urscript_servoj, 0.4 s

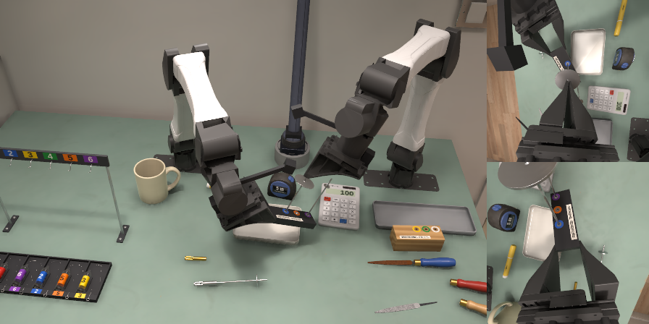R joints 26 20 87 71 67 93, 347 -43 125, -15 37 -92, 92 39 0, 39. L joints 35 -5 98 65 77 112, 302 37 209, 17 -40 -90, -94 21 -27, 2. Camera 1100 -8 891, -76 -9 -64, -12 99 0
servoj([0.4472, 0.3497, 1.5200, 1.2466, 1.1642, 1.6251]) # right
rq_move(121) # right
servoj([0.6051, -0.0839, 1.7050, 1.1290, 1.3376, 1.9538]) # left
rq_move(248) # left

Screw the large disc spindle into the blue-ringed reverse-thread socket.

servoj([0.4472, 0.3497, 1.5200, 1.2466, 1.1642, 1.6194]) # right
rq_move(155) # right
servoj([0.6034, -0.0858, 1.7051, 1.1290, 1.3376, 1.9538]) # left
rq_move(153) # left
